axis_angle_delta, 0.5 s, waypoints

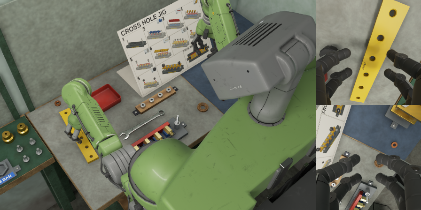R 530 -377 224, 1 0 -100, -88 -47 0, 24, tips 18 -20 146, 18 20 147, -18 20 146, -18 -20 147. L 606 149 55, 8 2 -100, -17 99 1, 56, tips 18 36 146, 18 -36 146, -18 -35 147, -18 36 146. Base. Camera -155 405 1210, 48 -38 -79, -62 -79 1

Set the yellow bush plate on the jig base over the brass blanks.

right position: -0.1 0.0 0.0; rotation: 0.53 0.85 -0.01 0.1; gripper: 2.4; index: 0.0 0.0 0.0; middle: 0.0 0.0 0.0; ring: 0.0 0.0 0.0
left position: 3.8 1.3 -1.3; rotation: -0.04 0.28 -0.96 16.7; gripper: 5.6; thumb: 0.0 0.0 0.0; index: 0.0 0.0 0.0; middle: 0.0 0.0 0.0; ring: 0.0 0.0 0.0
base: 0.0 0.0 0.0
